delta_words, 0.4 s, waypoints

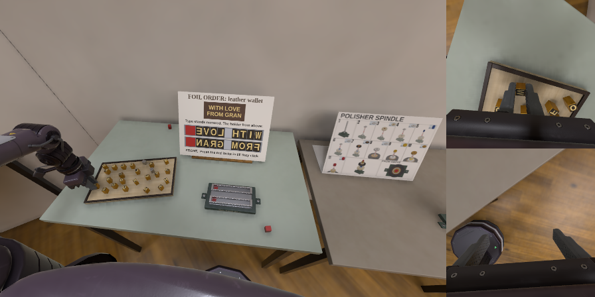R 661 569 -38, 0 100 0, 83 0 -56, 110. L -538 616 339, -1 100 0, -32 0 95, 17. Base. Head 11 49. Camera 656, 0 75 66, 100 0 0

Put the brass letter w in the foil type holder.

R right 1 L up 8 tipaway 0 close 17 B500500500 E499500
